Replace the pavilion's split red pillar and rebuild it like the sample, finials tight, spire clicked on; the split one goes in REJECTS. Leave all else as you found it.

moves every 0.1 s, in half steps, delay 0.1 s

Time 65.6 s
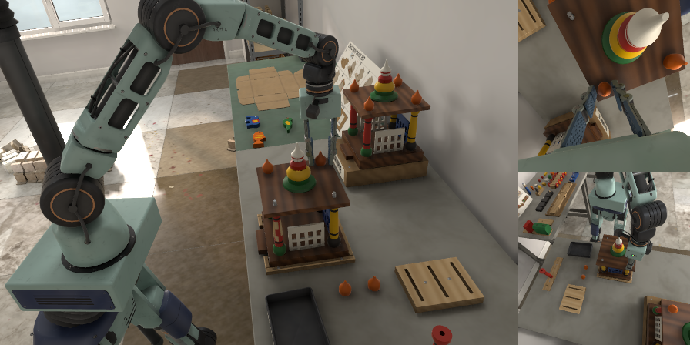C534 R524639469500600500401500514037e458535421

R500500500500620500500
R500500500500618500500
R500500500500618500500
R500500500502620500500
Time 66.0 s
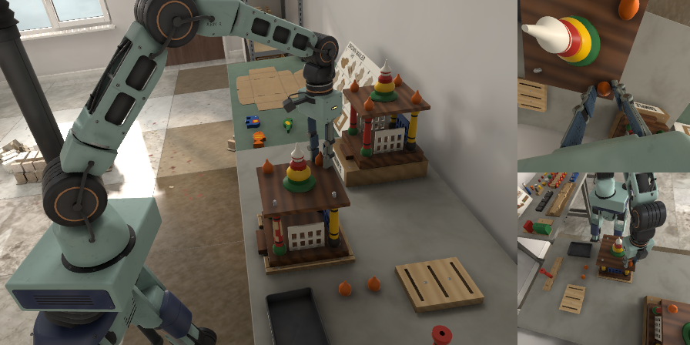C534 R524639469500600500449500586037e455534426

R500500500502620500500
R500500500500620500500
R498500500500618500500
R500500500500618500500
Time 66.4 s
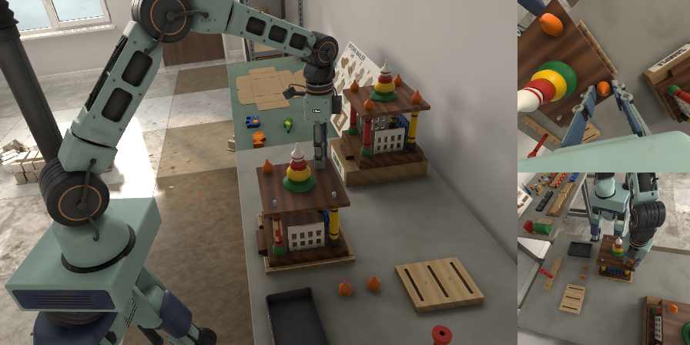C534 R524639469500600500536500593037e452534431

R500500500500618500500
R500500500500618500500
R500500500502618500500
R500500500502618500500e482508531
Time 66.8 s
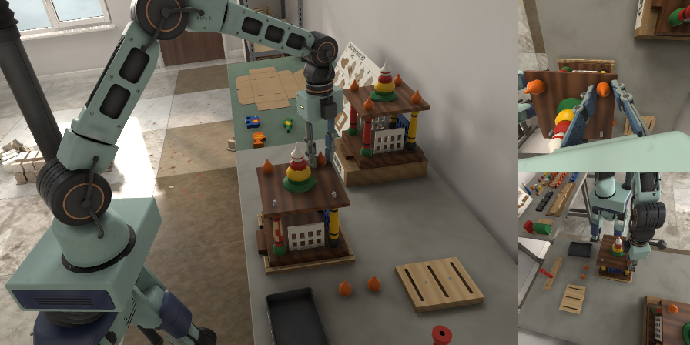C534 R524639469500600500596500529037e449535437

R500502500500618500500
R498500502500620500500
R500500500500618500500
R500500498500610500486
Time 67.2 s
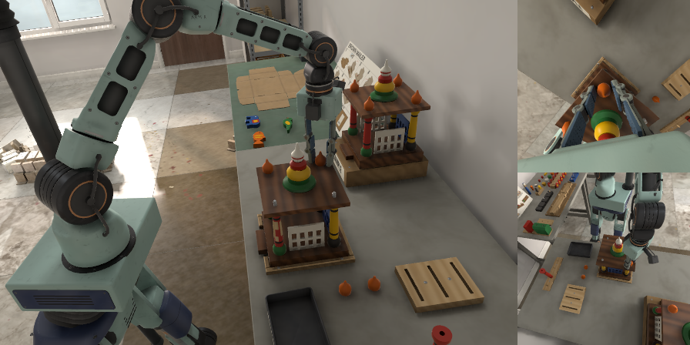C534 R524639469500600500583500444037e445537443

R500500500500566500500
R500500500500510500500
R500500498500448500500
R500500500498404500500
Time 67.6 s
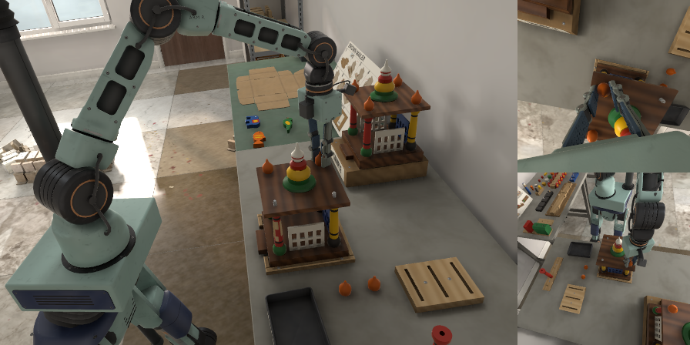C534 R524639469500600500561500420027e444539446

R500500498498384500494
R500500498500380500500
R502500498500380500500
R502500498500382500500
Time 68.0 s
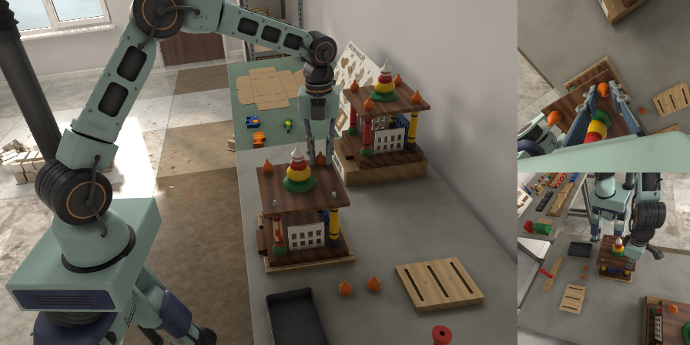C534 R524639469500600500600500494027e446536441

R502500498500384500500
R504500497498382500500
R504500497498380500500
R504500499500382500500
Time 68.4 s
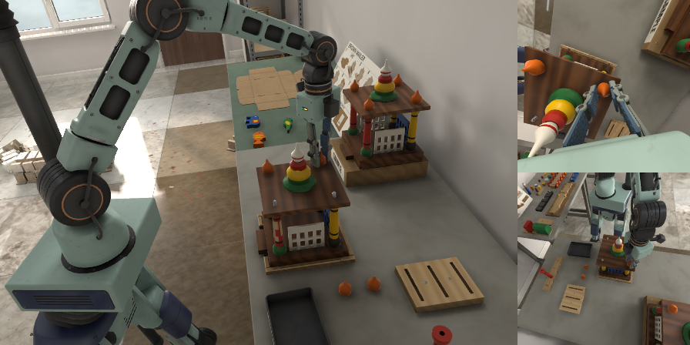C534 R523639469500600500568500574027e449535435

R504500499500382500500
R504500499500382500500
R504500499500380500500
R504500499500380498500
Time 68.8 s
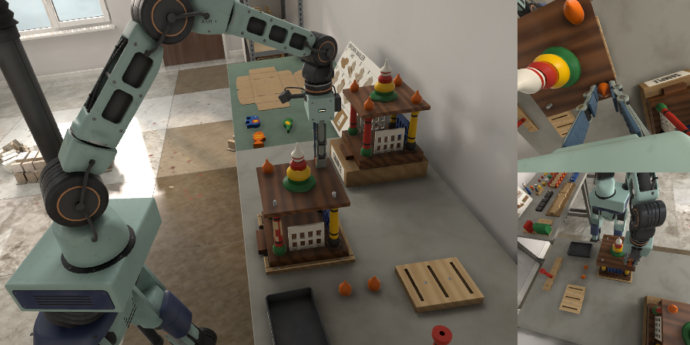C534 R523639469500600500485500599027e452534429

R504500501500380498500
R504500501498382500500
R504500501498382500500
R504500501500382500500
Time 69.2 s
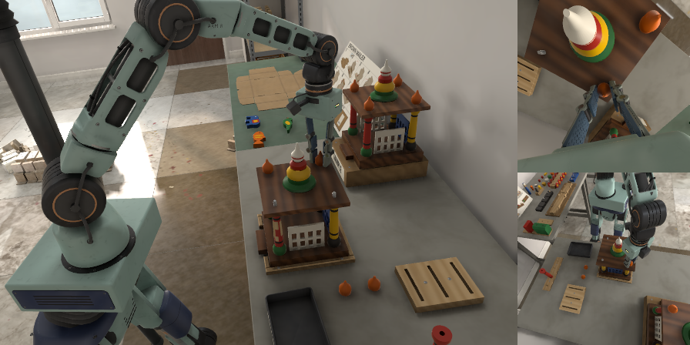C534 R523639468500600499414500550027e456535424

R504502501500380500500
R502502502500382500500
R502502502500382500500
R502502502500382500500
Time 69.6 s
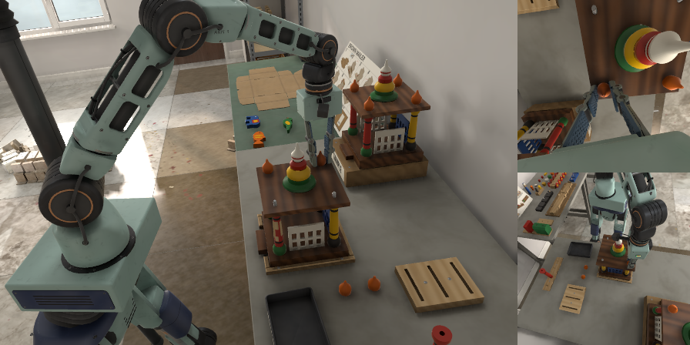C534 R524639469500600499407500464027e459536419

R502502502500382500500
R502502502500382502500
R500502502498382502500e515510482
R500502502498390500500
